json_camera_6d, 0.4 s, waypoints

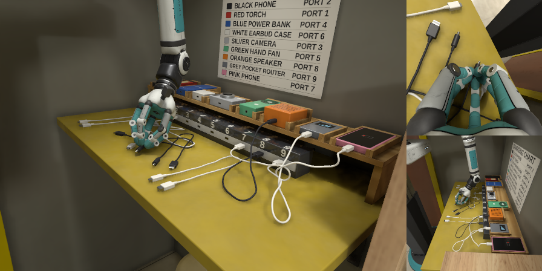R -155 18 737, -29 91 -31, -80 -5 60, 8, tips 0 -13 145, 10 -4 144, 7 9 145, -5 11 144, -10 -6 144. Base. Camera 300, 5 -94 -34
{"arm": {"position": [-0.155, 0.018, 0.737], "rotation": [-0.528, -0.419, -0.739, -0.798, -0.054, 0.601], "gripper": 0.008, "thumb": [0.000, -0.013, 0.145], "index": [0.010, -0.004, 0.144], "middle": [0.007, 0.009, 0.145], "ring": [-0.005, 0.011, 0.144], "little": [-0.010, -0.006, 0.144]}, "base": [0.000, 0.000, 0.000]}

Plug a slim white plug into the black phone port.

{"arm": {"position": [-0.155, 0.022, 0.738], "rotation": [-0.526, -0.419, -0.740, -0.800, -0.051, 0.598], "gripper": 0.000, "thumb": [0.000, -0.009, 0.143], "index": [0.007, -0.002, 0.142], "middle": [0.004, 0.005, 0.142], "ring": [-0.004, 0.005, 0.142], "little": [-0.006, -0.002, 0.141]}, "base": [0.000, 0.000, 0.000]}
